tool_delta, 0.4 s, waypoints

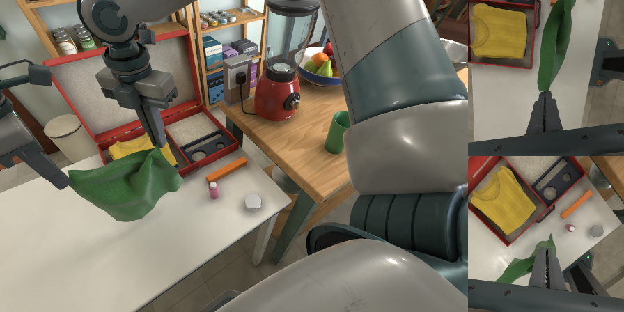R -174 350 345, 0 100 0, 96 0 -28, 3. L -343 350 234, 0 100 0, 75 0 -66, 1. Base. Camera 625, 0 76 65, 100 0 0

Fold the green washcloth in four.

R500500500500500500499 L500500500500500500501 B500500500
